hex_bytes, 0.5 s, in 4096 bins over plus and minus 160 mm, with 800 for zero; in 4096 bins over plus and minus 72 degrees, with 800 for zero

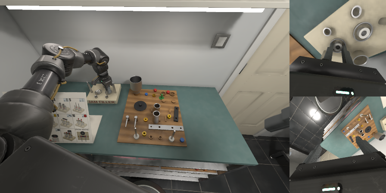R 249 160 55, -11 98 16, -83 -18 53, 110. L -281 583 620, 0 100 0, -69 0 72, 26. Base. Head 21 46. Camera 649, 0 72 69, 100 0 0

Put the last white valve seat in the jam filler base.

8008008008008008000007FD7FE8088007FF80F9F8800800800800800
